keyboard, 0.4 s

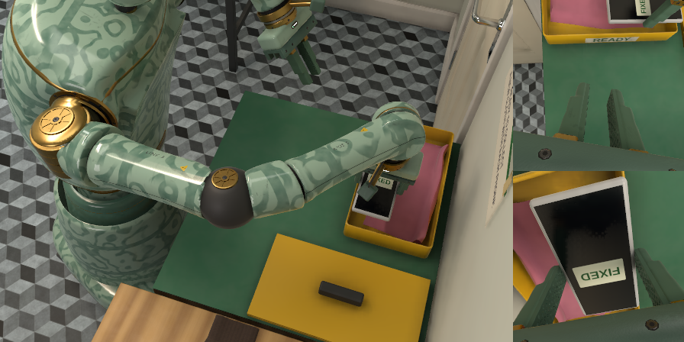R 230 952 642, 5 98 19, -95 -2 32, 71. L 98 840 816, 46 83 -30, -57 1 -82, 20. Camera 1041, 0 82 57, 100 0 0

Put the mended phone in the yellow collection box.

R> d30 f15 w5 q1 x10
